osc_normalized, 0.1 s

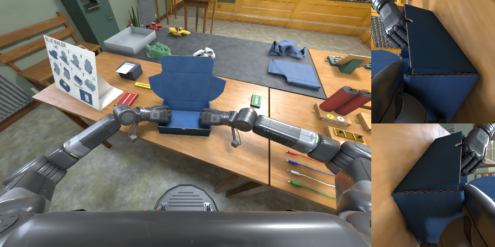R 477 -102 23, 64 11 -76, -4 99 11, 14, tips 12 17 124, 20 44 123, 4 46 124, -12 51 121, -27 52 109. L 490 105 29, 64 -15 -75, 12 99 -9, 14, tips 13 -16 123, 20 -44 124, 5 -47 123, -12 -50 121, -28 -52 110. Base. Head 0 53. Camera 86 0 549, 57 0 -82, 0 -100 0

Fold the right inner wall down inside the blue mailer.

[-0.008, -0.002, 0.026, 0.000, 0.000, 0.000, 0.17, 0.004, -0.021, 0.000, 0.003, 0.062, 0.002, -0.003, 0.073, 0.005, 0.000, 0.047, 0.003, -0.003, 0.061, 0.000, -0.006, 0.000, 0.028, 0.000, 0.000, 0.000, 0.12, 0.006, 0.023, -0.001, 0.003, -0.096, -0.002, 0.000, -0.048, 0.004, 0.000, -0.044, 0.003, 0.000, -0.041, 0.000, 0.000, 0.000, 0.000, 0.000, 0.000]
